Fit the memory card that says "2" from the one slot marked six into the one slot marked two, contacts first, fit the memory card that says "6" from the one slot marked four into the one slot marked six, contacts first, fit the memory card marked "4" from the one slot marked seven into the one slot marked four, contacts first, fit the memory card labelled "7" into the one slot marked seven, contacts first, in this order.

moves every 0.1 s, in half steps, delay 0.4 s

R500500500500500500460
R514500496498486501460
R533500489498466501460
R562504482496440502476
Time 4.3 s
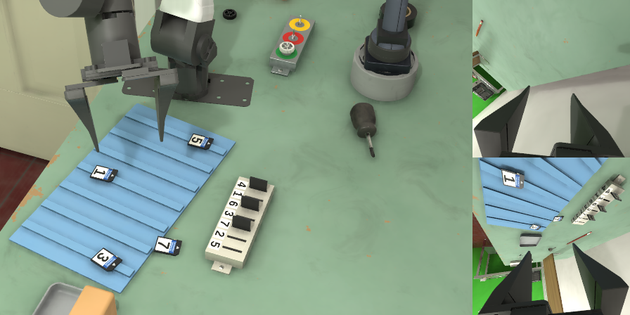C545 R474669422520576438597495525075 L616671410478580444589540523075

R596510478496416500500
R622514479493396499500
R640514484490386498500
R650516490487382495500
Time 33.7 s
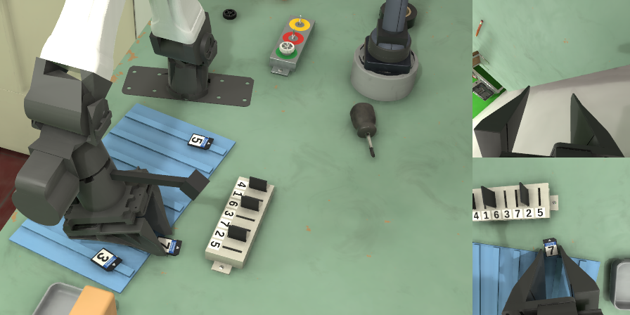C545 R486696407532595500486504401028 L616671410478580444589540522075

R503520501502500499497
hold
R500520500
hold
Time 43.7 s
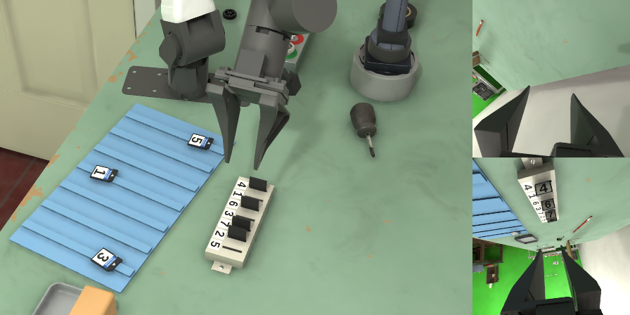C545 R507671418479566428596498471034 L616671410478580444589540522075

hold
hold
hold
hold
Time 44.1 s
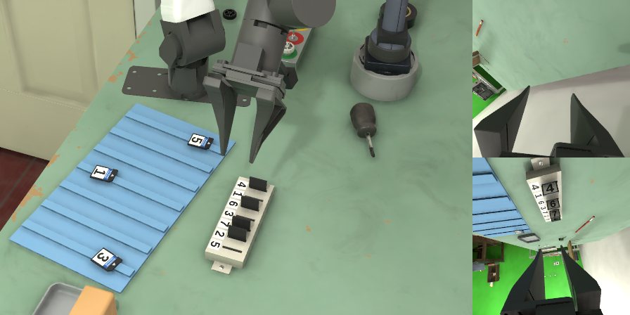C545 R506670420477567429595501470034 L616671410478580444589540522075

hold
hold
hold
hold
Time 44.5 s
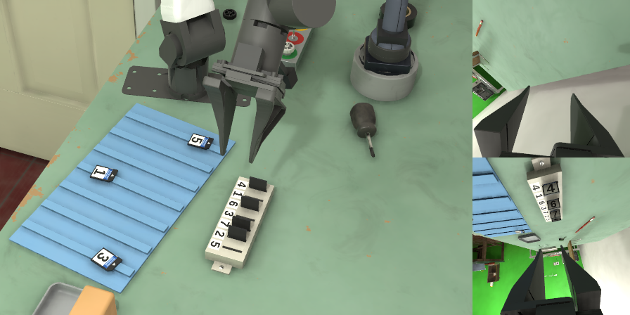C545 R506670420477567429595501470034 L616671410478580444589540522075

hold
hold
hold
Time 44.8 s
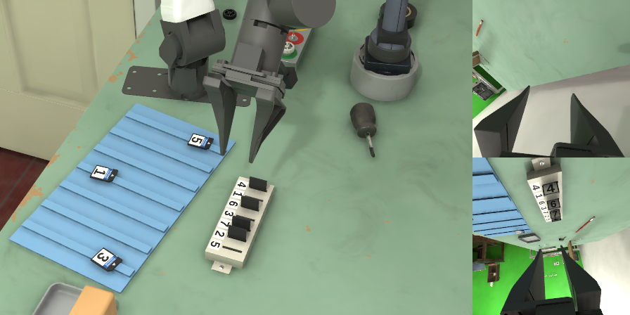C545 R506670420477567429595501470034 L616671410478580444589540522075

hold
hold
hold
hold
hold
hold
hold
hold
hold
hold
R499484498
done
